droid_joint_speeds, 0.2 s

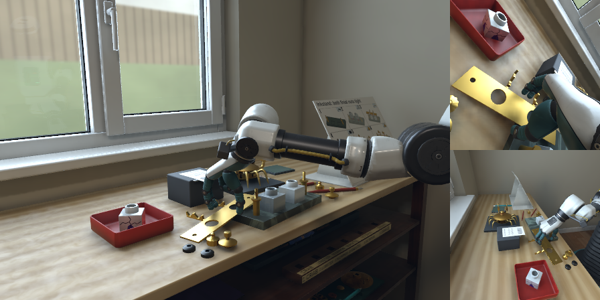R joints 41 -3 61 -22 -67 21, 645 -264 41, -6 -12 -99, 94 -34 -2, 63, tips 15 8 124, 23 85 125, 6 86 126, -10 40 66, -21 40 59. Torso joints 318. Base. Camera 399 493 317, 30 -94 -18, -95 -30 -2

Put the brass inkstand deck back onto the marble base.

[-0.03, 0.01, -0.18, 0.00, 0.21, 0.04, 0.34, 0.000, 0.000, 0.000, 0.000, 0.000, 0.000, 0.000, 0.000, 0.000, 0.000, 0.000, 0.000, 0.000, 0.000, 0.000, 0.000, 0.000, 0.000, 0.00]
